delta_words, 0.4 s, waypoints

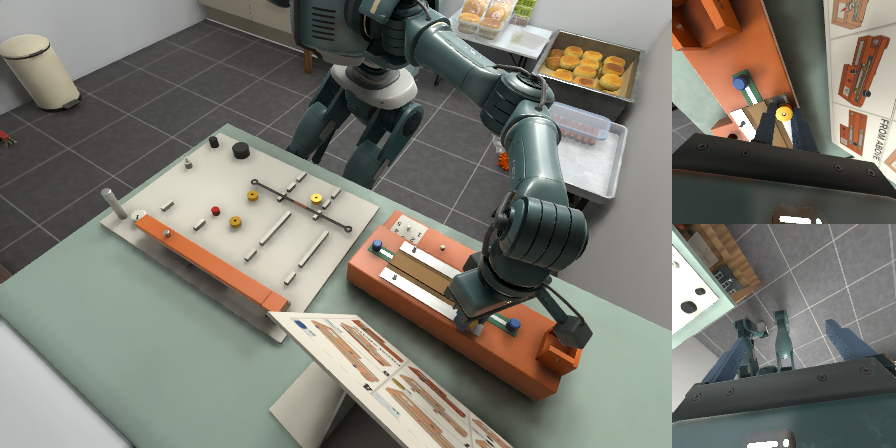R -372 293 911, 0 100 0, -64 0 77, 110. L 207 479 206, 0 100 1, -94 1 -35, 22. Base. Camera 561, 2 79 62, 100 -2 0

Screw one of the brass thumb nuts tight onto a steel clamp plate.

R right 0 L right 1 up 1 cw 10 close 22 B500500500
